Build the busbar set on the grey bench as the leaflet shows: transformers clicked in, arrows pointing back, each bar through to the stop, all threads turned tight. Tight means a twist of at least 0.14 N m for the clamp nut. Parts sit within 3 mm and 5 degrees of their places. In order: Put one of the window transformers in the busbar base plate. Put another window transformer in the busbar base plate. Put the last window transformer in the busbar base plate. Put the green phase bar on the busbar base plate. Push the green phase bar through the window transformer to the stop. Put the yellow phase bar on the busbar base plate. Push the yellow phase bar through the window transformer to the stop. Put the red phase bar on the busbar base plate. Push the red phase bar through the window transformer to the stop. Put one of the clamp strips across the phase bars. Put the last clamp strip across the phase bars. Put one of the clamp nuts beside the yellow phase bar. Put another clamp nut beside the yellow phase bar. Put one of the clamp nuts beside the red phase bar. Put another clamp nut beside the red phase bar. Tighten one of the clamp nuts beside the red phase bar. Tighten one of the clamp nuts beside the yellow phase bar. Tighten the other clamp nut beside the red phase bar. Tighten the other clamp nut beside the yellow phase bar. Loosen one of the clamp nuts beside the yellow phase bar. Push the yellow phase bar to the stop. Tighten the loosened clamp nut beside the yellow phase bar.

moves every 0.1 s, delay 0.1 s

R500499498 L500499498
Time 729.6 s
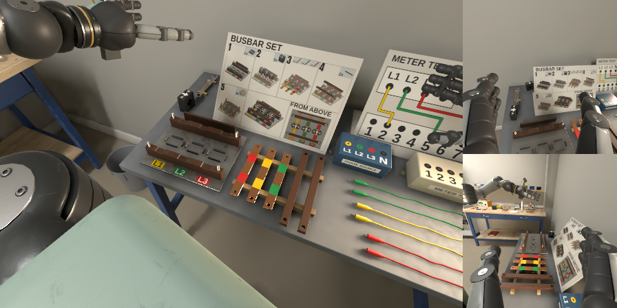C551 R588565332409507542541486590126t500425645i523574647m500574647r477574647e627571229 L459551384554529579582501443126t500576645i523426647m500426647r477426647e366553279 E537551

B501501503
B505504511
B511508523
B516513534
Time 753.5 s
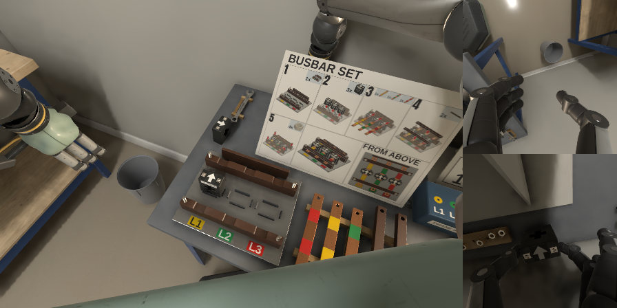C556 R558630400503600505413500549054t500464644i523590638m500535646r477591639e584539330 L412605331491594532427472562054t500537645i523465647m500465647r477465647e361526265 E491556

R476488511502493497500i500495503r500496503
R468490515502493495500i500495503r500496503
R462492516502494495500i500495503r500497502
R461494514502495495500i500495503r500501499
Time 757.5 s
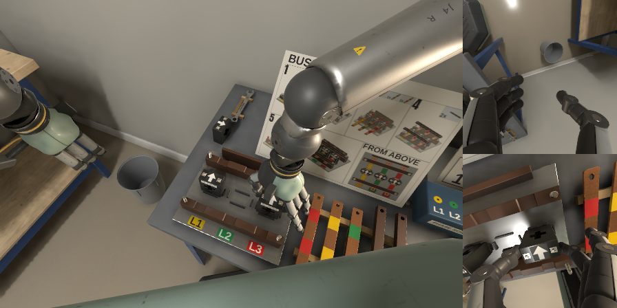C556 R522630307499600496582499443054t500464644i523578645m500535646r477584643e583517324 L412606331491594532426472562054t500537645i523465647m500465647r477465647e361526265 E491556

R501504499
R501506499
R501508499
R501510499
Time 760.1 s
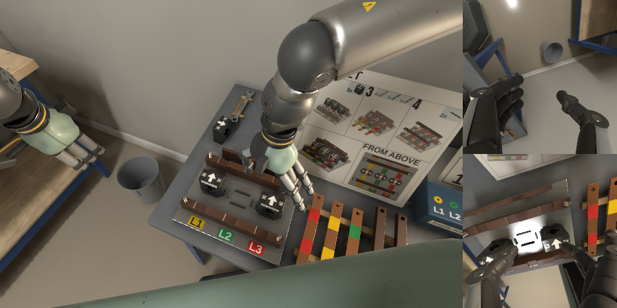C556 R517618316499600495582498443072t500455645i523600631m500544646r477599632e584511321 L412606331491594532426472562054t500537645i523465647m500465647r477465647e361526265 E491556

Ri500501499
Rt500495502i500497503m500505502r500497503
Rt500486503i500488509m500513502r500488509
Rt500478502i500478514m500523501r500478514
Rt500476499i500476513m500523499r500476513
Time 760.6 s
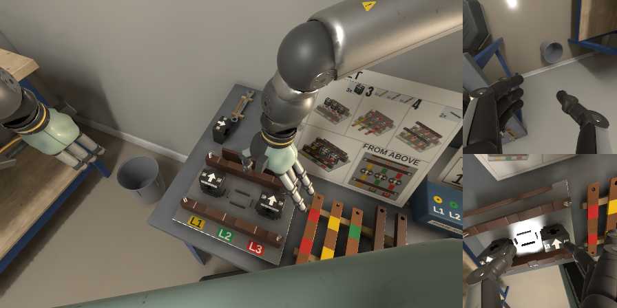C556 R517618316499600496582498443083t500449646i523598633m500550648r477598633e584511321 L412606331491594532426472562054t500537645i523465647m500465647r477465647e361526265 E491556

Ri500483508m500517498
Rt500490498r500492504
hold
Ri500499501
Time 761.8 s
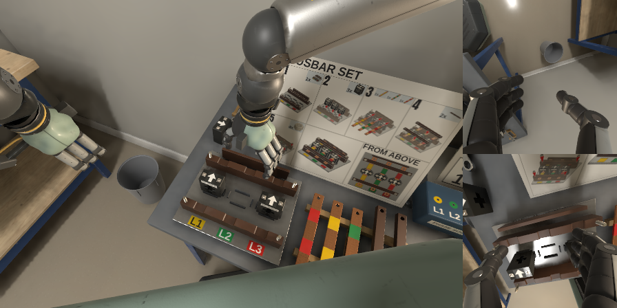C556 R508620335501600504584502446103t500438645i523558647m500559647r477559647e572511325 L412606331491594532426472562054t500537645i523465647m500465647r477465647e361526265 E491556

R478502543507498500500t500506500i500489500m500489500r500489500
R478502544507498499500t500507499i500489500m500489500r500489500
R479503543507498499500t500508499i500488500m500489500r500489500
R481503537506498500500t500509500i500495500m500490500r500490500
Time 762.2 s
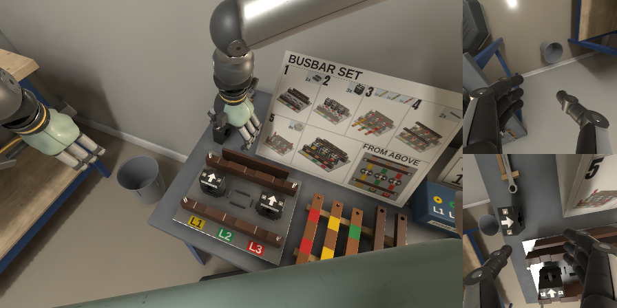C556 R498621355502599513586505449083t500445646i523545647m500545647r477545647e559513327 L412606331491594532426472562054t500537645i523465647m500465647r477465647e361526265 E491556

R485501528505499500500t500510500i500495500m500495500r500495500
R491500518t500510500i500496500m500496500r500496500
R496500509502500500500t500510500
R499499504t500502500i500497500m500496500r500496500
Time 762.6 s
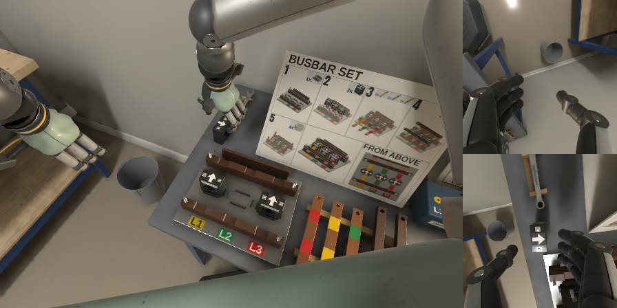C556 R491622368502598519587508451064t500455645i523537647m500537647r477537647e551516329 L412606331491594532426472562054t500537645i523465647m500465647r477465647e362526265 E491556

Rt500513498i500491499m500491499r500491499
Rt500502500i500499500m500500499r500500499
Rt500504500i500499500m500500499r500501500
R502501499i500499500m500499500r500499500
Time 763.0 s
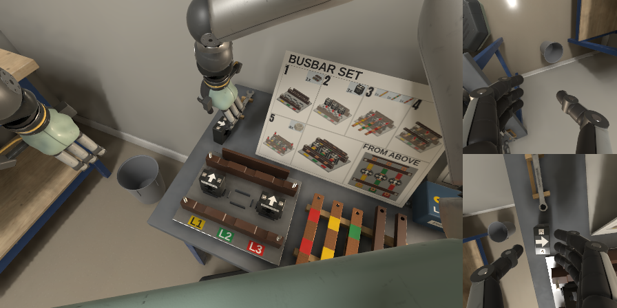C556 R490622370502598520587508451049t500464645i523531646m500531646r477531646e550516329 L412606331491594532427472562054t500537645i523465647m500465647r477465647e362526265 E491556

R503508499t500505500i500498500
R503516499500499501500t500509499i500496500m500496500r500496500
R502520499t500501500i500499500m500499500r500499500
R502519499t500502500i500499500m500499500r500499500e494509503
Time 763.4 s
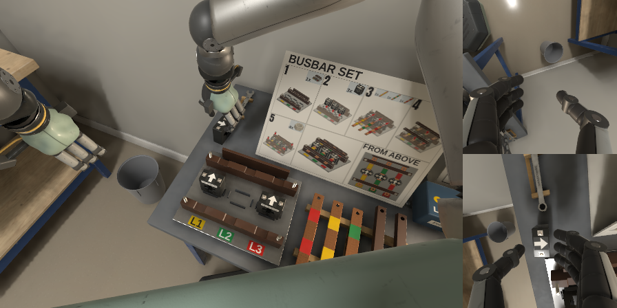C556 R491626370502598521587509451045t500467645i523530646m500530646r477530646e550518330 L412606331491594532426472562054t500537645i523465647m500465647r477465647e362526265 E491556

R501515499t500499500i500501500m500500501r500501500e494507502
R502511499e496509503
R502506499
hold
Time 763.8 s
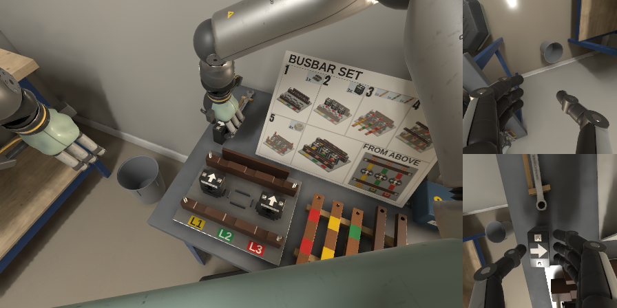C556 R491633370502598520587509452044t500468645i523530646m500530647r477530646e549521331 L412606331491594532426472562054t500537645i523465647m500465647r477465647e362526265 E491556

hold
Rm500500499
Rt500501500i500499500m500497499r500499500
Rt500505500i500495500m500494499r500495500
Rm500495500
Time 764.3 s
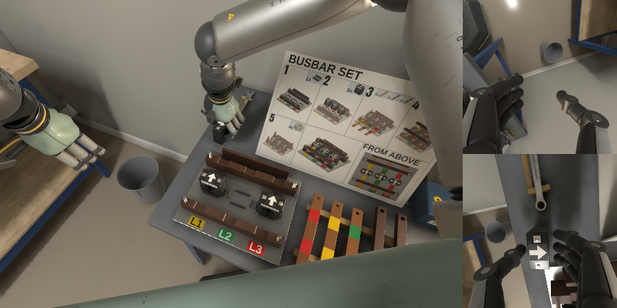C556 R491633370501598521587509452043t500468645i523530646m500529646r477530646e549522331 L412606331491594532426472562054t500537645i523465647m500465647r477465647e362526265 E491556

Rt500505500i500495500m500496500r500495500
Rt500505500i500496500m500496500r500496500
Rt500504500i500496500m500496500r500496500
Rt500501500i500496500m500496500r500496500
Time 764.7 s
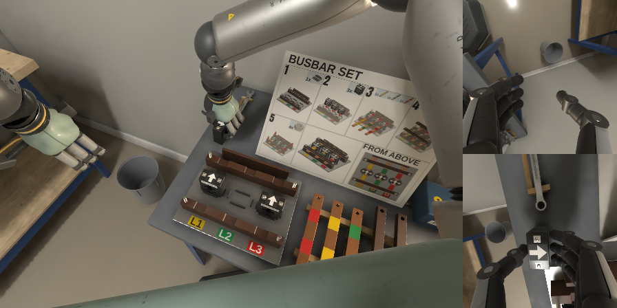C556 R491633370501598521587509452032t500474645i523524646m500523646r477525646e549522331 L412606331491594532426472562054t500537645i523465647m500465647r477465647e362526265 E491556

Rt500499500i500496500m500501500r500496500
R501500499i500501500m500501500r500499500
Rt500514495i500494498m500493498r500495498
Rt500528489i500487496m500485496r500488496
Rt500536481i500481493m500480493r500482493
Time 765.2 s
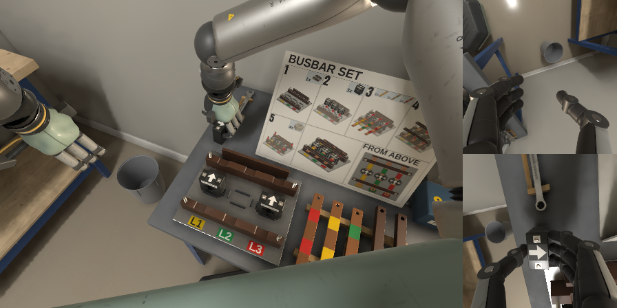C556 R491633370501598521587509452029t500475645i523522646m500522646r477521646e549522331 L412606331491594532426472562054t500537645i523465647m500465647r477465647e361526265 E491556

R501497499t500534482r500481493
R502489499i500481493m500480493
R504478498t500533483i500480493
R510467493
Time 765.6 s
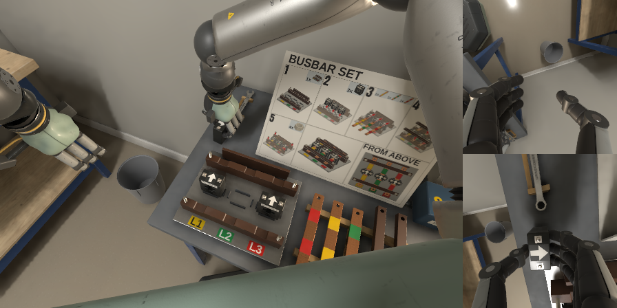C556 R491632370502598520587509452026t500478643i523521646m500521646r477521646e549521331 L412606331491594532426472562054t500537645i523465647m500465647r477465647e362526265 E491556

R517462486501499500500
R522465478500491500500
R523472470500481500500
R522485463500469500500
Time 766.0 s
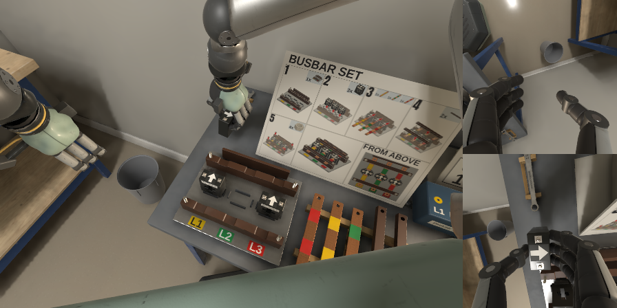C556 R497618364500598521590509457026t500478643i523521646m500521646r477521646e559511326 L412606331491594532426472562054t500537645i523465647m500465647r477465647e362526265 E491556

R521496457499458500500e539488486
R519501455499454500500
R516502454499454500500
R510502453500454500500
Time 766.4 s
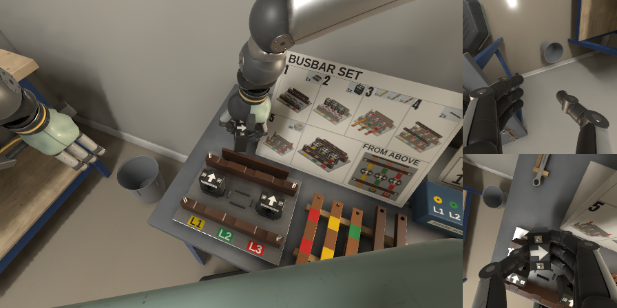C556 R505614347489598517599509512026t500478643i523521646m500521646r477521646e576505320 L412606331491594532426472562054t500537645i523465647m500465647r477465647e361526265 E491556

R504503453500453500500e522510498
R498503453499453500500
R493505455499456500500
R493514463500465500500
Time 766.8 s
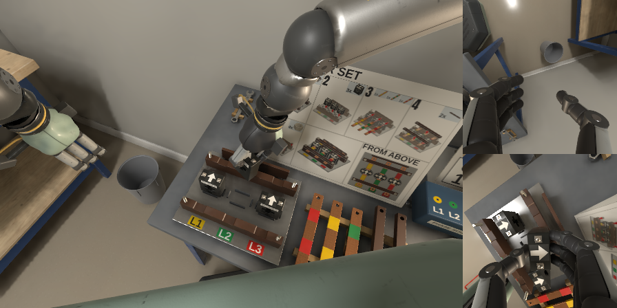C556 R507616327481598506568509572026t500478643i523521646m500521646r477521646e585507318 L412606331491594532426472562054t500537645i523465647m500465647r477465647e361526265 E491556

R495523475500478500500
R499523487499490500500t500532484m500479492r500480493
R501518495
R501509498
